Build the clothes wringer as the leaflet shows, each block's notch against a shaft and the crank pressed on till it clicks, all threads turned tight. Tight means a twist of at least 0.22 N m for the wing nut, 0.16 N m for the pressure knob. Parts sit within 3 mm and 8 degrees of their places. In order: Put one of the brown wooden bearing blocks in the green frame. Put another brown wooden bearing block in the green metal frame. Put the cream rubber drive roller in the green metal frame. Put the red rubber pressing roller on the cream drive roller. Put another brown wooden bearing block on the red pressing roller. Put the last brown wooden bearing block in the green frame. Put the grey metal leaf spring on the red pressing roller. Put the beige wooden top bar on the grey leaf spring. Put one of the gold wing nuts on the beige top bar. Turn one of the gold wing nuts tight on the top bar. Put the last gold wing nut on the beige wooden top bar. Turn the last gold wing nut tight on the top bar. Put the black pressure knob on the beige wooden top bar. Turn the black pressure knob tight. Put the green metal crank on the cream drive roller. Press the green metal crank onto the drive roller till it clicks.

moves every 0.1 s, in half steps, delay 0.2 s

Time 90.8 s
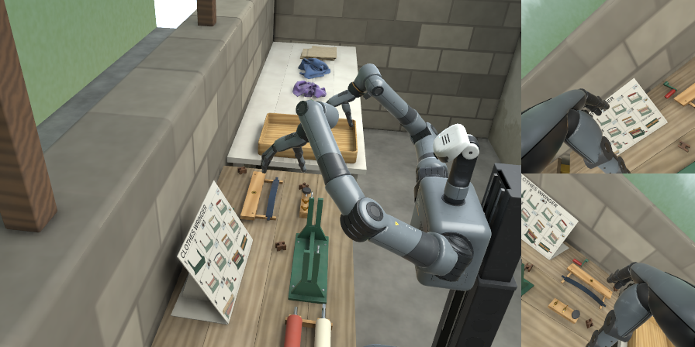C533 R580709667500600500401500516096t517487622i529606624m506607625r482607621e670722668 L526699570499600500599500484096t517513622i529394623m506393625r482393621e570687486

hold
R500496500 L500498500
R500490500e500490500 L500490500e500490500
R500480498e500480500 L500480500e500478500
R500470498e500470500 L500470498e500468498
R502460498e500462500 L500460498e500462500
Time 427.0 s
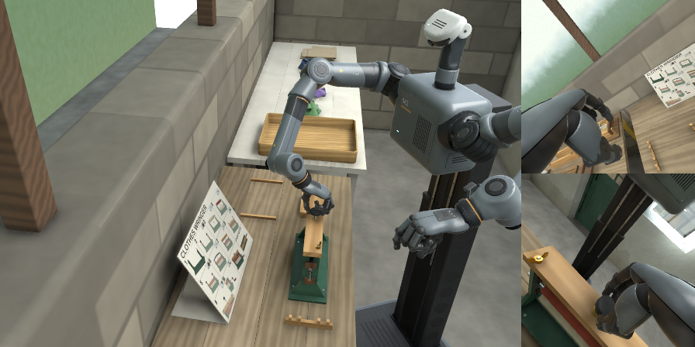C533 R555745573500600501600500498029t516524623i526570624m506569624r487540563e552647636 L590683455471596501596529505026t516482624i526425625m506456575r487460567e691611504

R504502503498600500500r500500497
R502502502500600500500
R502502502500598500500r500501498
R502502502498598502500
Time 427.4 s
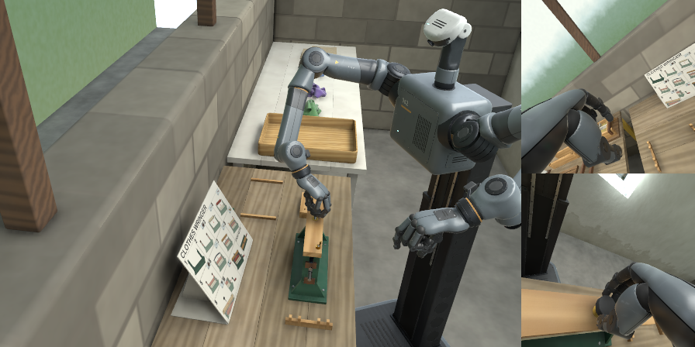C533 R555745573500600500572501431028t515524623i526569624m506569624r487540560e552643654 L590683455471596501596529505026t516482624i526425625m506456575r487460567e691611504

R502500502498598502500
R502500500500598502500i499486497r500501498
R502500500500600500500e503482486
R500500500500600500500e495514493
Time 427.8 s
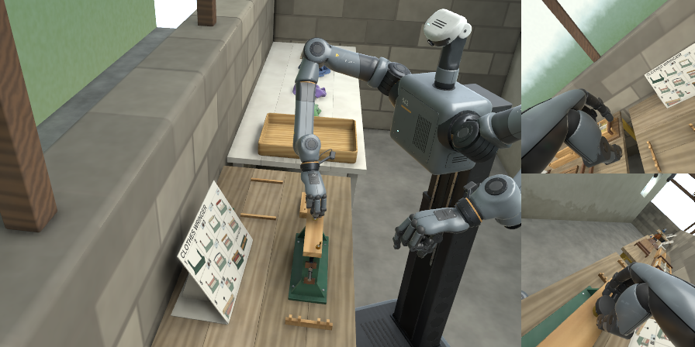C533 R555745573500600500507500400028t516525623i526570624m506569624r487541558e554638663 L590683455471596501596529505026t516482624i526425625m506456575r487460567e691611504

R500500500500598502500
R500500500502598502500
R500500500502598500500
R500500500502600500500e489530433
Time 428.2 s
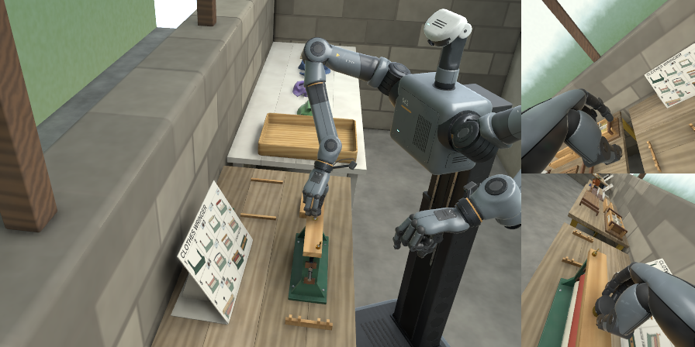C533 R555745573501600500438501422028t516524623i526570625m506569624r486542556e553639660 L590683455471596501596529505026t516482624i526425625m506456575r487460567e691611504

R500500502502600502500
R500500502502598502500e495534432
R500500502500592500500
R502500502500558500500
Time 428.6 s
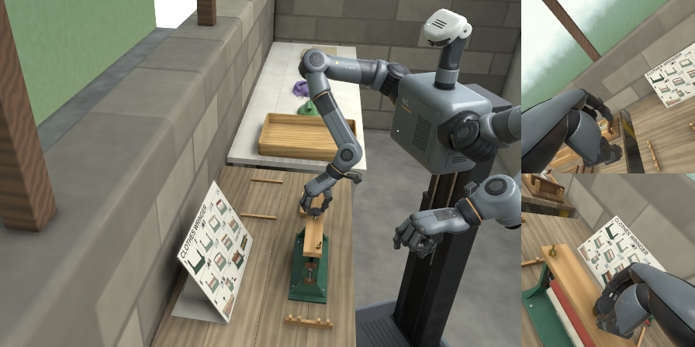C533 R555745573501600501401501484028t517524623i526570625m506569624r486542556e551646648 L590683455471596501596529505026t516482624i526425625m506456575r487460567e691611504

R502500502502520500500
hold
hold
Rt503521494i499489497m500491497
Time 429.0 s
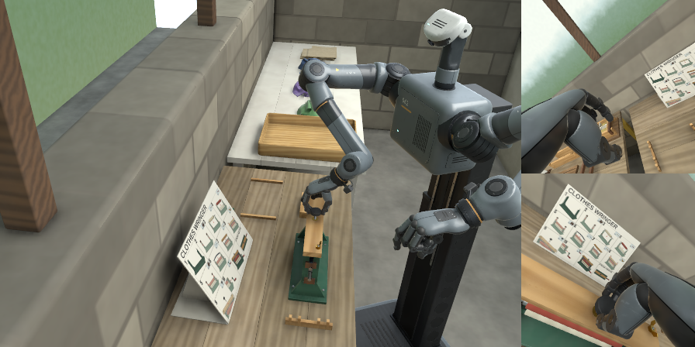C533 R555745573501600501404501528028t517524623i526570625m506569624r486542556e551651640 L590683455471596501596529505026t516482624i526425625m506456575r487460567e691611504

Rt501507499i500496499m500497499
Rt500499500i500501500m500501500
Rt500499500i500501500m500501500
Rt499498500i500502500m500502500
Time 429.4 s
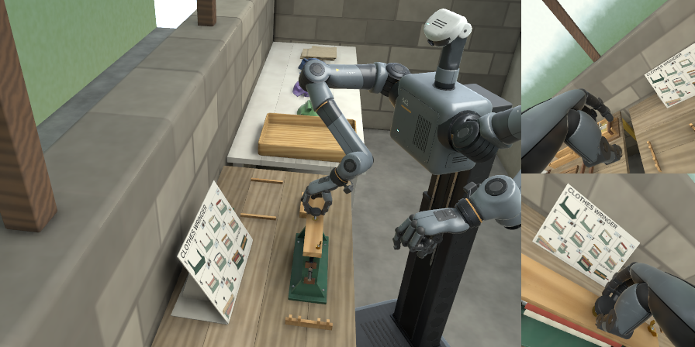C533 R555745574501600501404500528030t517524623i526571625m506569624r486542556e551651640 L590683455471596501596529505026t516482624i526425625m506456575r487460567e691611504

R500500502500490500500t500498500i500502500m500502500
R500500500498454500500t500494500i500505500m500505500r500499502e499472528
R498500500498414498500t500493500i501507500m500506500r500499505
R500498500500394498500t500495500i500504500m500505500r500498507e505460568
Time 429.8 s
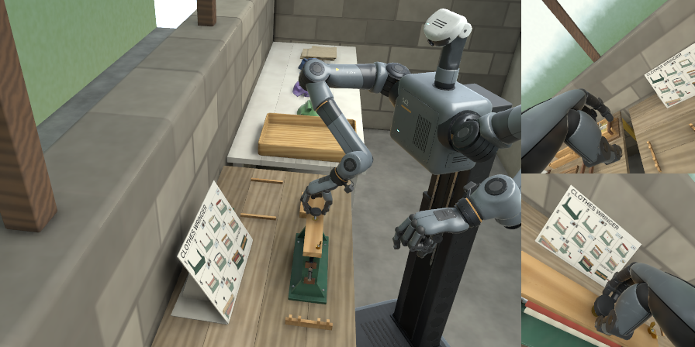C533 R555745574501600501402501521035t517521624i526573625m506572624r486542556e551651640 L590683455471596501596529505026t516482624i526425625m506456575r487460567e691611504

R502500502500390500500r500498506e507462577
R502498502498388500500r500499505
R502498502498388498500e515472570
R502500502500388498500r500501502
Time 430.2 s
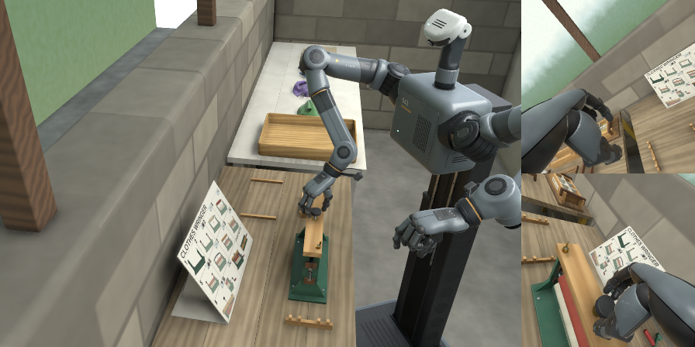C533 R555745574501600502415502447046t517515624i526578625m506577625r487540563e552643653 L590683455471596501596529505026t516482624i526425625m506456575r487460567e691611504

R500500500500388498500
R500500500498390498500r500500501
R500500502498390498500
R500500502500390498500e493502462
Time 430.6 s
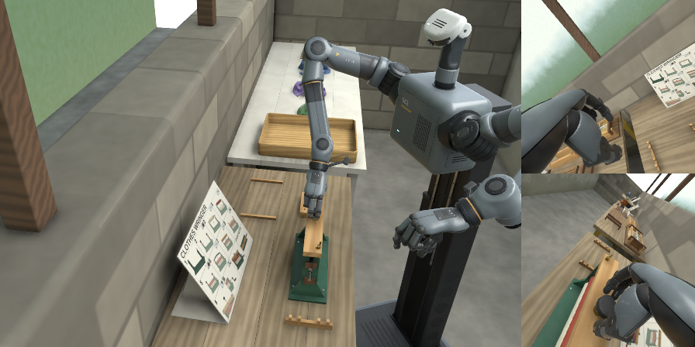C533 R555745573500600502481502402046t517515624i526578625m506578625r487540566e554637663 L590683455471596501596529505026t516482624i526425625m506456575r487460567e691611504

R498498502500390498500
R498500502500388498500
R500500498500388498500
R500498498500390498500e493534421
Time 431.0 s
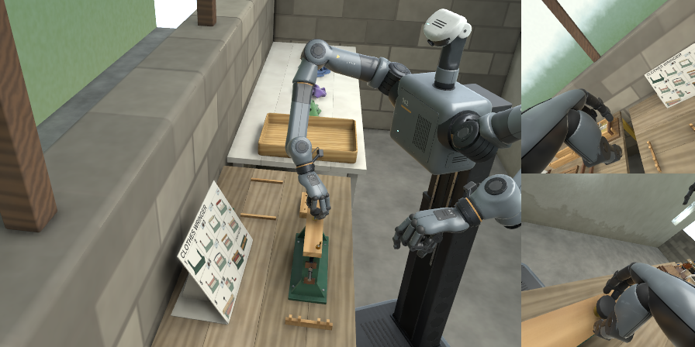C533 R555745573499600501558501419046t517515624i526578625m506578625r487540567e553638656 L590683455471596501596529505026t516482624i526425625m506456575r487460567e691611504

R500498500502390498500
R500500500502390498500
R500498498502398498500
R500498498502436500500
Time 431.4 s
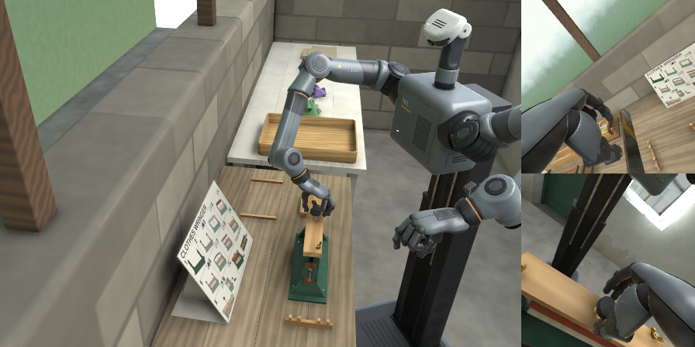C533 R555745573500600500599500488046t517515624i526578625m506578625r487540567e552644640 L590683455471596501596529505026t516482624i526425625m506456575r487460567e691611504

R500498498500476500500
R500498502500494500500
R500500502
Rt500503500i500497500m500497500
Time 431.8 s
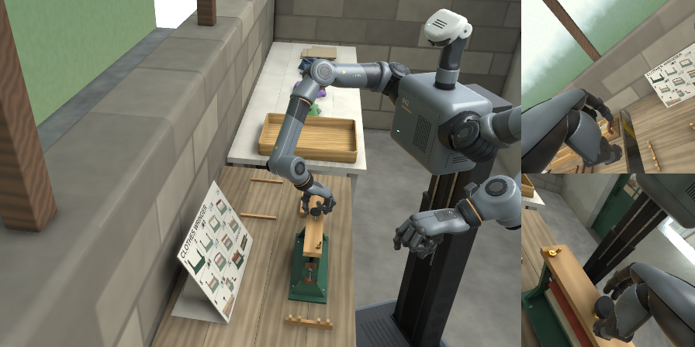C533 R555745573500600500596500526046t517515624i526578625m506578625r487540567e554646629 L590683455471596501596529505026t516482624i526425625m506456575r487460567e691611504

Rt500509500i499491500m500492500
R500500498502502500500t500512500i499488500m500488500
Rt500505500i500495500m500496500
R500500500t500506499i500498499m500498499r500500499
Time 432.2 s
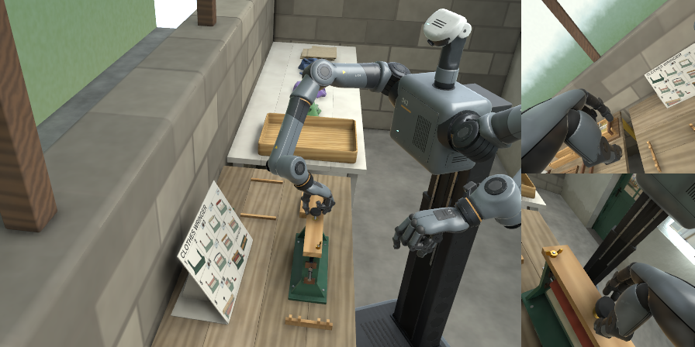C533 R555745573500600500596500527036t517520624i526573625m506573625r487540567e554646629 L590683455471596501596529505026t516482624i526425625m506456575r487460567e691611504

Rt501517496i500494498m500495497r500500497
R500500500500508500500t502526492i499488497m500489496
R502500500500540502500t503526492i499488497m500489496r500500497
R502500502498576502500t503527491i499485496m500486495r500500497
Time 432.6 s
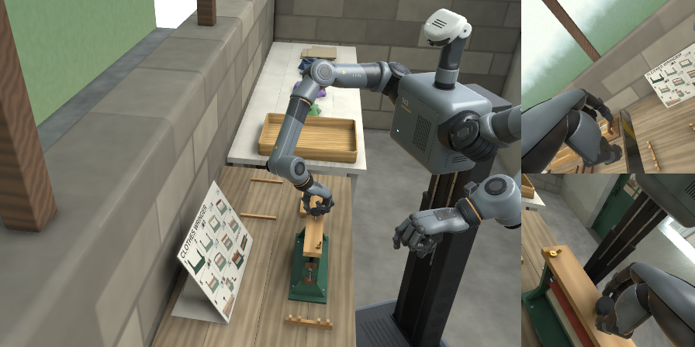C533 R555745573500600500597500525030t517523623i526570624m506570624r487540565e554646629 L590683455471596501596529505026t516482624i526425625m506456575r487460567e691611504

R504500503498594502500r500500497
R502500502498598500500r500500497e494480580
R502502502498598500500r500500497
R502502500498598502500
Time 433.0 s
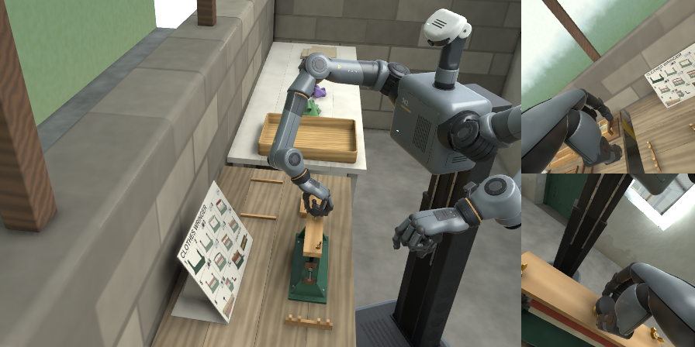C533 R555745573499600501595501470028t516524623i526569624m506569624r487540561e552645640 L590683455471596501596529505026t516482624i526425625m506456575r487460567e691611504

R502502500498598502500
R500502502498598502500t505528491r500501498
R500502502498598502500
R500500502500598502500
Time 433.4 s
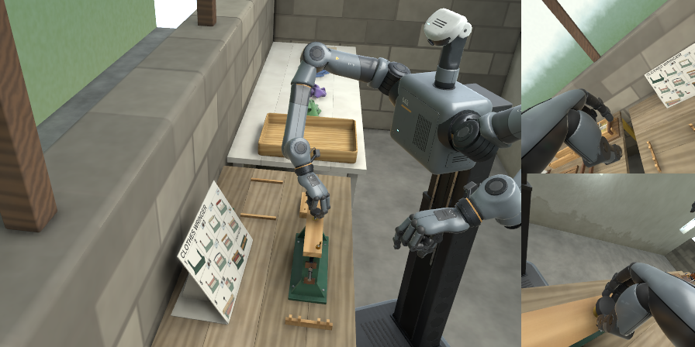C533 R555745573499600500550501414028t516524623i526569624m506569624r487540559e552640656 L590683455471596501596529505026t516482624i526425625m506456575r487460567e691611504

R500500502500598500500r500502499
R500500500498598502500
R500500500498598502500e495516495
R500500502500598502500
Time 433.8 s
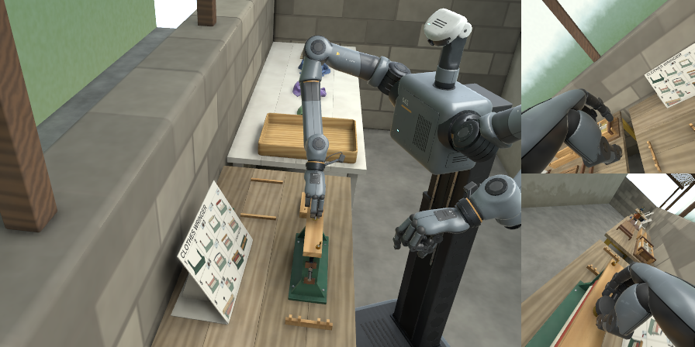C533 R555745573500600501479501402028t517524623i526569624m506569624r487542557e554636662 L590683455471596501596529505026t516482624i526425625m506456575r487460567e691611504

R500500502500598502500
R500500502500598502500
R500500502500598500500e488530436
R500500502500598500500
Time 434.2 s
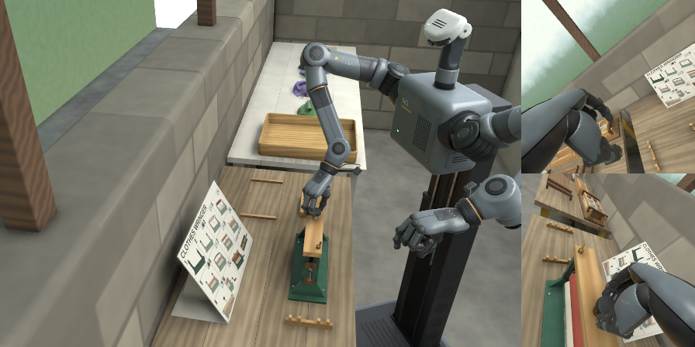C533 R555745573500600500419500442028t517525623i526570624m506569624r486543556e552641658 L590683455471596501596529505026t516482624i526425625m506456575r487460567e691611504

R500500502502598500500e495536432
R499500504502592500500
R501500504502558500500
hold
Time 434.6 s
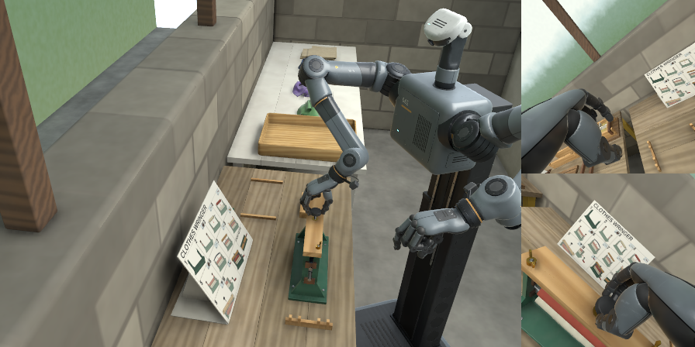C533 R555745573501600500401501511028t518524623i526570624m506569624r486543556e551649645 L590683455471596501596529505026t516482624i526425625m506456575r487460567e691611504

hold
hold
R502498502500500500500
Rt501527491
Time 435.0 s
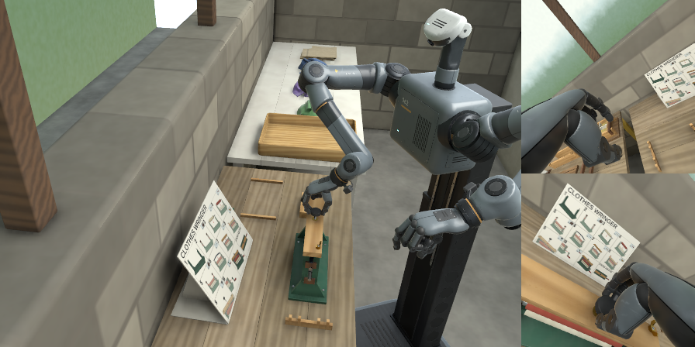C533 R555745573501600500404501528028t518524623i526570624m506569624r486543556e551653640 L590683455471596501596529505026t516482624i526425625m506456575r487460567e691611504

hold
hold
R502500502500500500500
hold
hold
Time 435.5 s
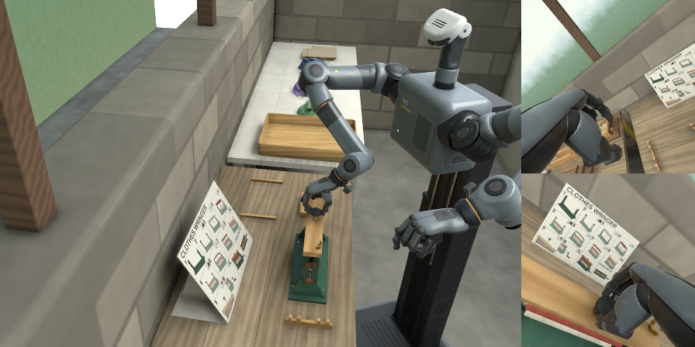C533 R555745573501600500404501529028t517524623i526570624m506569624r486543556e551653640 L590683455471596501596529505026t516482624i526425625m506456575r487460567e691611504

hold
Rt502526492i499486496m500487496
R501500504500496500500t501513497i499493498m500494498
R501500504500494500500t500499500i500501500m500499500
Rm500501500
R501500504t500499500i500501500m500502500
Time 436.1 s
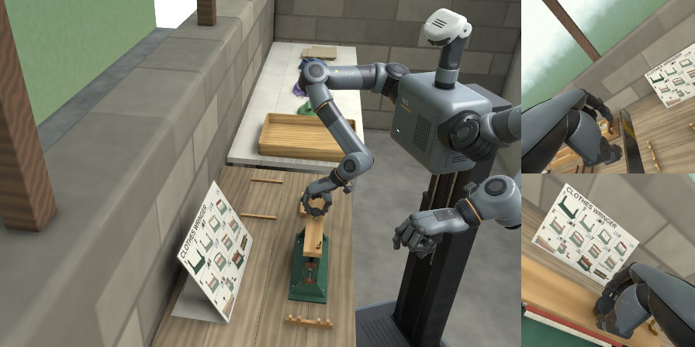C533 R555745573501600500404501529029t517524623i526570624m506570624r486543556e551653640 L590683455471596501596529505026t516482624i526425625m506456575r487460567e691611504

Rt500499500i500502500m500502500
R500500502500492500500t500497500i500503500m500503500
R500500500500458500500t499492500i501507500m500507500r500499504
R500500500500422500500t499493500m500505500r500498506e499464549
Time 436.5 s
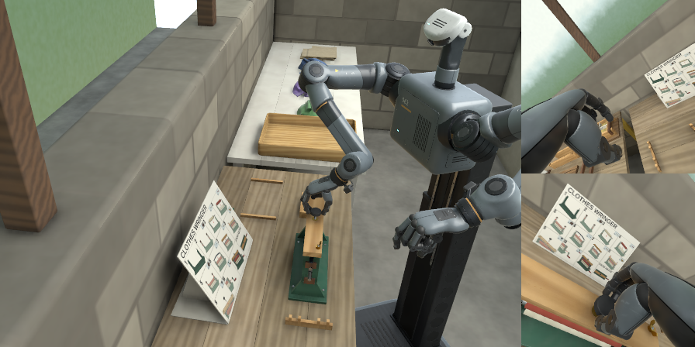C533 R555745574501600500404501527034t518522623i526573625m506572625r486543556e551653641 L590683455471596501596529505026t516482624i526425625m506456575r487460567e691611504

R500500502500404500500t499496500i500503500r500498507
R500498502500400500500m500501500r500499505e507462569
R502498502500400498500i500499500r500500504
R502498500500400498500r500500503e514470566
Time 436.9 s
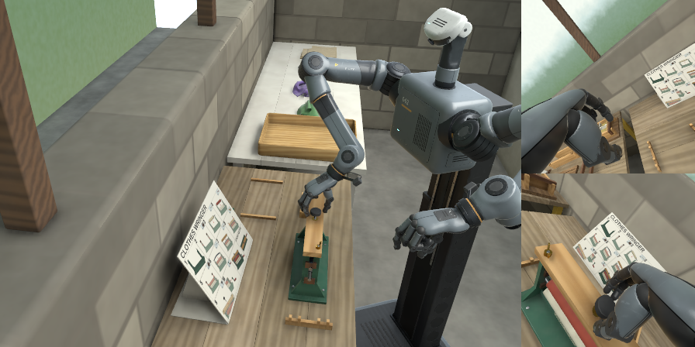C533 R555745574501600501404501472046t517515623i526579625m506577625r487541563e551647649 L590683455471596501596529505026t516482624i526425625m506456575r487460567e691611504

R500500500498400498500
R500500500498400498500e513476537
R500500502498400500500
R500500502500400498500
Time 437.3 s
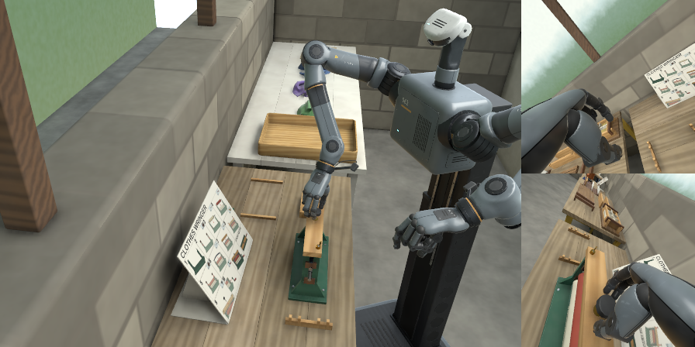C533 R556745573501600502448502415046t516515623i526578625m506578625r487540566e553641662 L590683455471596501596529505026t516482624i526425625m506456575r487460567e691611504

R498500502500400498500
R498498500500400498500
R500500502500400498500
R500498500500400498500
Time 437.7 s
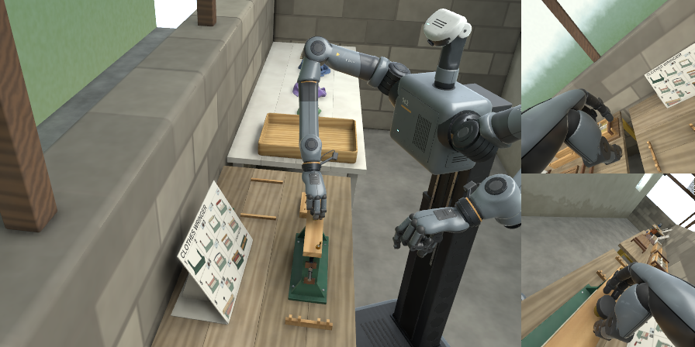C533 R555745573500600501519501402046t516515623i526578625m506578625r487540566e554637661 L590683455471596501596529505026t516482624i526425625m506456575r487460567e691611504

R500498500500400498500e490524437
R500498500502400498500e491534441
R498500502502400500500
R498500500502400500500
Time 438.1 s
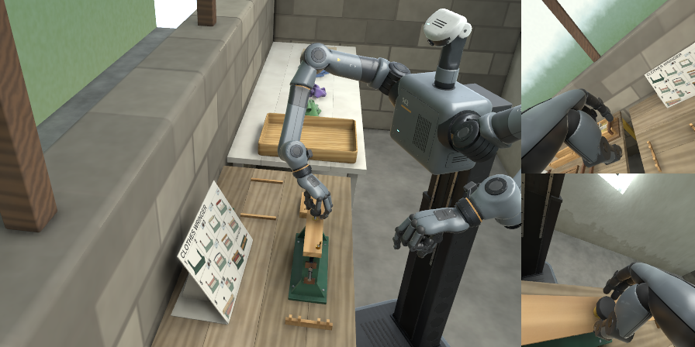C533 R556745573500600500580500441046t516515623i526578625m506578625r487540566e552639650 L590683455471596501596529505026t516482624i526425625m506456575r487460567e691611504

R500500498502400498500
R500498498502408498500
R500498498502442500500
R500498500500478500500
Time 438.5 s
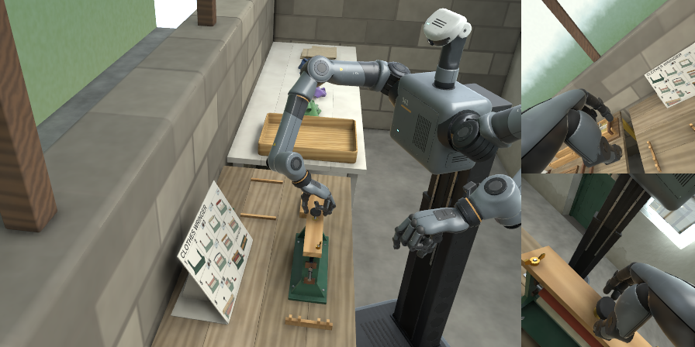C533 R555745573500600500600500510046t516515623i526578625m506578625r487540566e552645635 L590683455471596501596529505026t516482624i526425625m506456575r487460567e691611504

hold
hold
hold
hold
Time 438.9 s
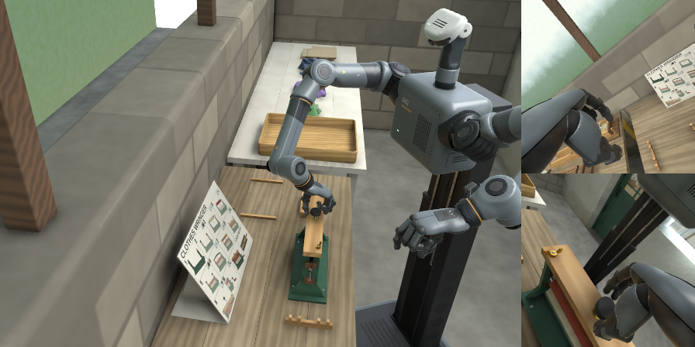C533 R555745573500600499596500527046t516515623i526578625m506578625r487540566e554646629 L590683455471596501596529505026t516482624i526425625m506456575r487460567e691611504

R501500496
hold
hold
hold
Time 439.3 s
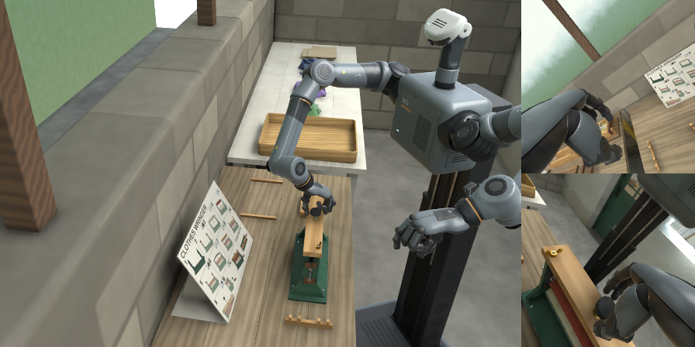C533 R555745573500600500596500527046t516515623i526578625m506578625r487540566e554646629 L590683455471596501596529505026t516482624i526425625m506456575r487460567e691611504

Rt500506500i499494500m500494500
R500498498t500511500i499489500m500489500
R500498498t500512500i499488500m500488500
Rt501502500i500499500m500499500
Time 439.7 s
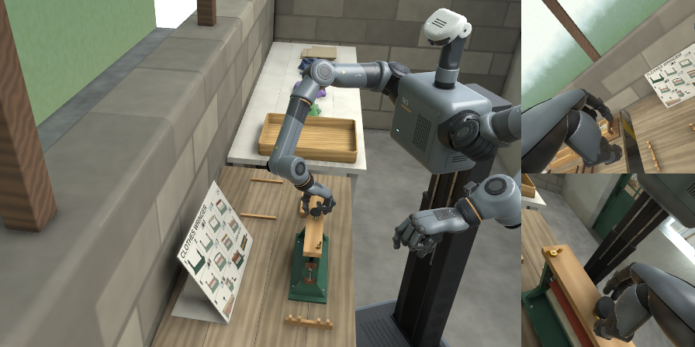C533 R555745573500600500596500527041t516518624i526575625m506575625r487540566e554646629 L590683455471596501596529505026t516482624i526425625m506456575r487460567e691611504

R500500500500502500500t501510497i500497498m500498498r500500498
R500500500500508500500t502521494i499492497m500494496r500500497
R500502502500540500500t502527492i499488497m500489496e490504539
R502500502500576502500r500500497
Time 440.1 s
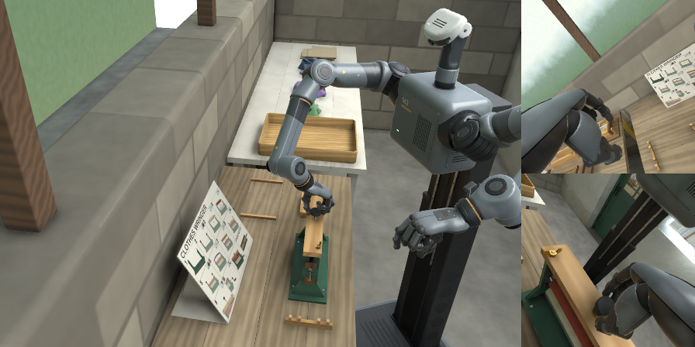C533 R555745573500600500597500526031t517522623i526570624m506570624r487541565e554646629 L590683455471596501596529505026t516482624i526425625m506456575r487460567e691611504

R504500503498594502500t503527492i499486497m500487496r500500497
R504502503498598500500
R502502502498598500500r500500497
R502502502498598500500m500488496
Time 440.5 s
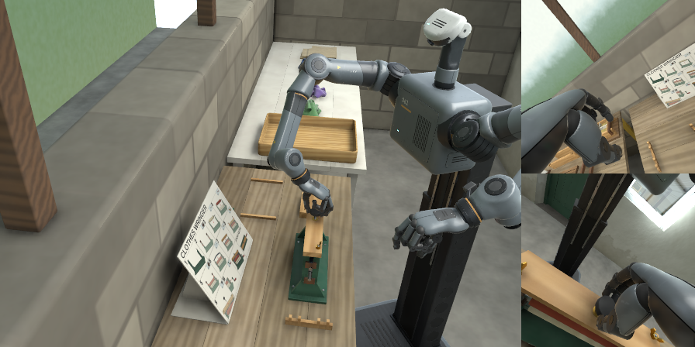C533 R555745573499600500595501470029t515524623i526569624m506569624r487541562e551646641 L590683455471596501596529505026t516482624i526425625m506456575r487460567e691611504

R502502502498598502500
R502502502498598502500r500501498
R502502502498598500500
R502500502498598500500
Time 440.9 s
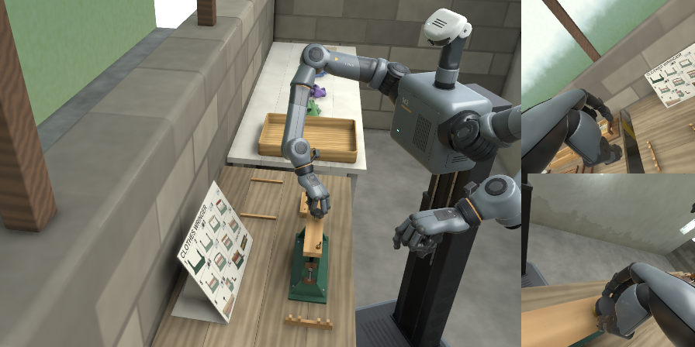C533 R555745573499600500551501414029t515524623i526569624m506569624r487541559e552642657 L590683455471596501596529505026t516482624i526425625m506456575r487460567e691611504

R502500500500598502500t506527491r500501498
R502500500500598502500e502486490
R502500500498598502500e494518497
R502500500500598500500e488536489
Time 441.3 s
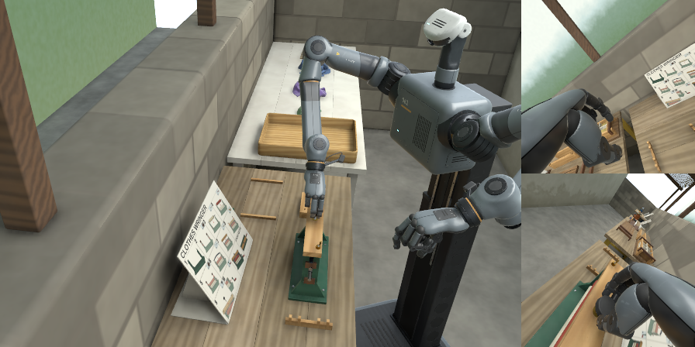C533 R555745573499600500479500402028t516524623i526569624m506569624r487542557e554636662 L590683455471596501596529505026t516482624i526425625m506456575r487460567e691611504

R502500500500598500500
R502500500500598500500e487530444
R502500500500600500500
R502500500502600500500t503526492i499485496r500501500e492532427
